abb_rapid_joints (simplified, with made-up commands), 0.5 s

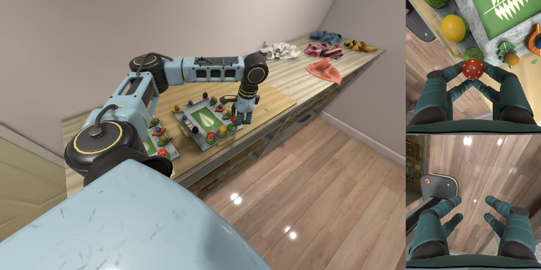R joints 101 105 -89 132 -85 100 -74, 308 -398 970, 0 0 -100, 19 -98 0, 40, tips 18 -28 131, 19 28 131, -19 28 131, -19 -28 131. L joints 85 53 -83 103 88 -93 -80, 479 227 925, 0 0 -100, 64 77 0, 12, tips 19 14 130, 19 -15 131, -19 -8 127, -19 5 128. Torso joints 653. Base. Head 46 53. Camera 104 53 1345, 41 43 -80, 72 -69 0
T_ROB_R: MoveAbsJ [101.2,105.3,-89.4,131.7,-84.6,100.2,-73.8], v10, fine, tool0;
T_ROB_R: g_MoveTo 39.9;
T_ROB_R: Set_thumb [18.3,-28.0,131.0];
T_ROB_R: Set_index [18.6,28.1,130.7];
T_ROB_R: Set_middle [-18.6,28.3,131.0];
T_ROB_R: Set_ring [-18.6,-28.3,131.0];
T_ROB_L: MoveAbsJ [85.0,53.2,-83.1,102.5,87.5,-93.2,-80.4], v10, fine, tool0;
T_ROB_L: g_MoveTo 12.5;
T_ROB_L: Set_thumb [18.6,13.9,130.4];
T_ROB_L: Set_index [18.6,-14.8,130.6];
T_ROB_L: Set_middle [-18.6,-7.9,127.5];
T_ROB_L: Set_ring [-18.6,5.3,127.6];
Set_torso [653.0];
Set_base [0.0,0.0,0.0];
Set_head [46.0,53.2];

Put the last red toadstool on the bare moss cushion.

T_ROB_R: g_MoveTo 40.0;
T_ROB_R: Set_thumb [18.3,-27.8,131.1];
T_ROB_R: Set_index [18.6,28.2,130.6];
T_ROB_R: Set_middle [-18.6,28.4,130.9];
T_ROB_R: Set_ring [-18.6,-28.4,130.9];
T_ROB_L: MoveAbsJ [83.8,53.6,-83.5,102.4,86.6,-92.0,-79.0], v10, fine, tool0;
T_ROB_L: g_MoveTo 0.2;
T_ROB_L: Set_thumb [18.6,6.1,127.8];
T_ROB_L: Set_index [18.6,-2.3,125.9];
T_ROB_L: Set_middle [-18.6,-4.6,126.1];
T_ROB_L: Set_ring [-18.6,3.1,126.3];
Set_base [0.1,0.0,0.0];
